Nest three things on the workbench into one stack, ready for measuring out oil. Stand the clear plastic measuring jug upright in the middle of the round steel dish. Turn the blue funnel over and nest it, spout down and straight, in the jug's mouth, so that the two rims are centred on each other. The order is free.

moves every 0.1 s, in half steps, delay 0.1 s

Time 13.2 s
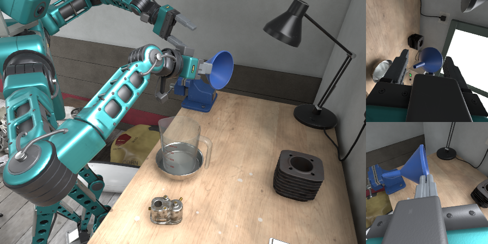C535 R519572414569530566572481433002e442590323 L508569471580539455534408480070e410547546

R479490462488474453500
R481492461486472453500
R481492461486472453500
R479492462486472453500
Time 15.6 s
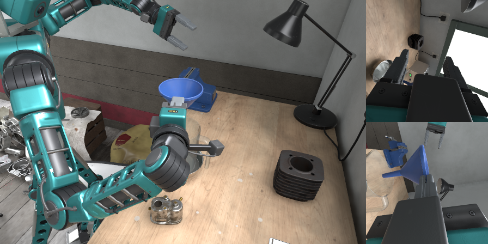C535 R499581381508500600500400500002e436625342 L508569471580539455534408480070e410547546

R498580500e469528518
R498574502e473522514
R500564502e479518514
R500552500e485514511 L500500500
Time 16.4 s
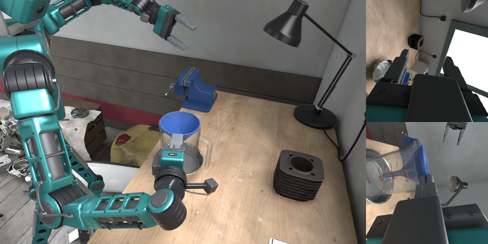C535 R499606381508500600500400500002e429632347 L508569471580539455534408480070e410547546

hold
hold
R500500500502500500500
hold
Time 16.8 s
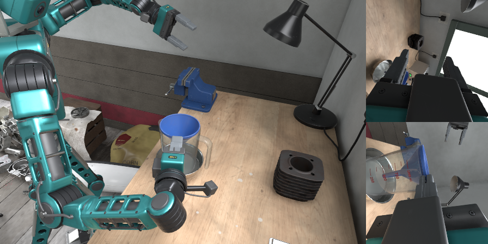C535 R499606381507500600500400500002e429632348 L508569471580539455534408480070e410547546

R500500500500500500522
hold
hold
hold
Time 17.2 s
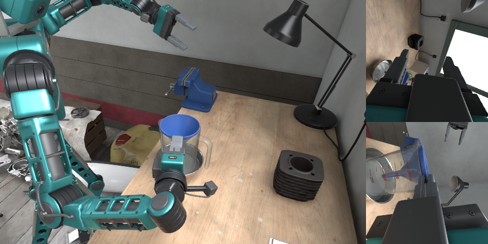C535 R499606381507499600500400499014e429632348 L508569471580539455534408480070e410547546

hold
hold
R500498496
R498498480
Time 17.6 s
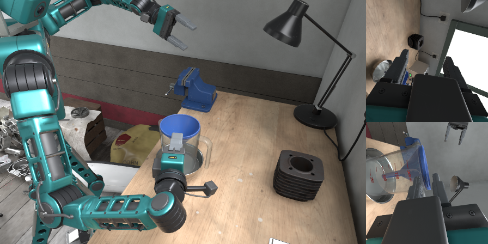C535 R499606381507500600500400499024e429632347 L508569471580539455534408480070e410547546

R497494462500500500540
R496484446500500500540
R495474438500500500540
R495464434500500500540
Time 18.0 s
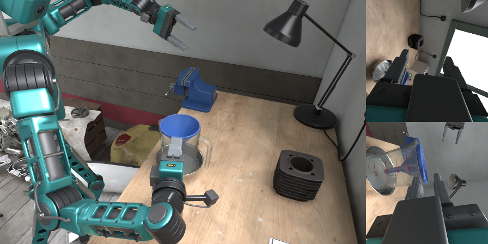C535 R498603370508499600500400499037e430629343 L508569471580539455534408480070e410547546

R495460438500500500533
R496466450e510468471
R497476466
R499488482
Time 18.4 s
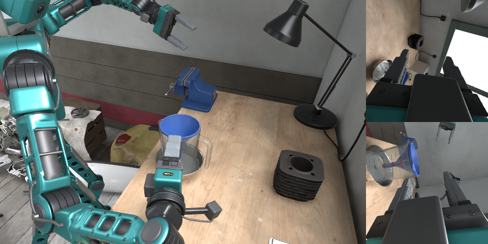C535 R497596359508499600500400499070e433622337 L508569471580539455534408480070e410547546

R500496496
hold
hold
hold
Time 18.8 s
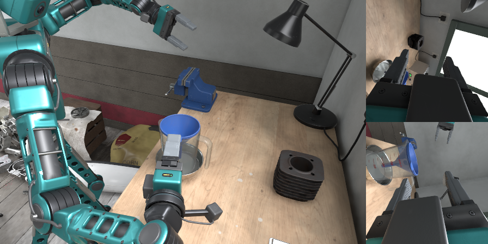C535 R497595358508499600500400499070e433622337 L508569471580539455534408480070e410547546

hold
hold
hold
hold
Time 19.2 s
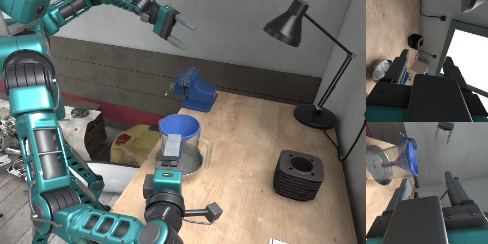C535 R497595358508499600500400499070e433622337 L508569471580539455534408480070e410547546

hold
hold
hold
hold
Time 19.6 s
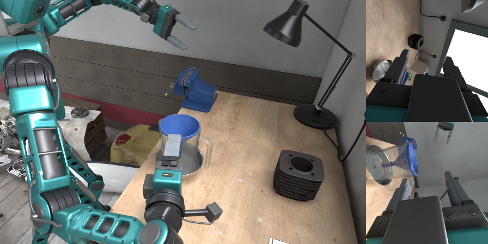C535 R497595358508499600500400499070e433622337 L508569471580539455534408480070e410547546

done
